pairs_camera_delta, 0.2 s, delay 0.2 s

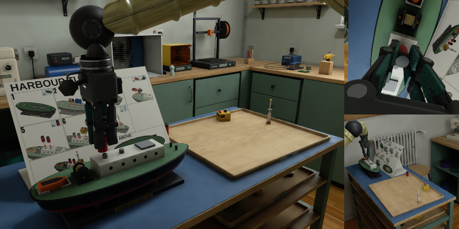R -155 49 630, 1 95 31, -59 -24 77, 20. Camera 407, -1 -95 -31

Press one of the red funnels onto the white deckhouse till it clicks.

position x=+0 y=+5 z=+1 rotation rx=+0.0 ry=+0.0 rz=+0.0 grip=-18
